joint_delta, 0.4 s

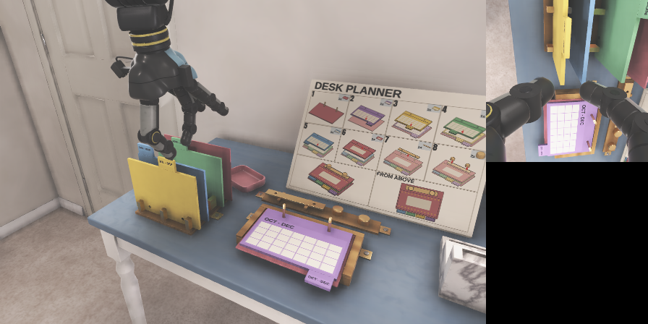R joints 40 33 38 123 -40 26 17, 633 -74 215, 16 3 -99, 97 17 17, 25, tips 0 -25 176, 30 125 157, 0 23 178, -30 125 157. Torso joints 562. Base. Camera 293 -522 450, 68 57 -46, 63 -77 -2

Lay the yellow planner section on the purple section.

R436532495463514578530501t500500500i500500500m500500500r500499500 B500500500
